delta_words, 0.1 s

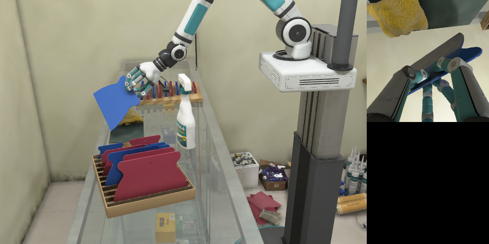R -234 498 1481, -79 60 -15, -44 -71 -55, 1, tips 0 -8 145, 24 -9 146, 6 6 143, -6 6 143, -24 -9 146. Base. Camera 696, -1 40 92, 100 2 0

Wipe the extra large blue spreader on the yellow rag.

R right 33 down 24 away 40 tipnear 12 cw 2 tipleft 3 close 1t500511493i502503500m491491492r509491492l500502500 B500500500
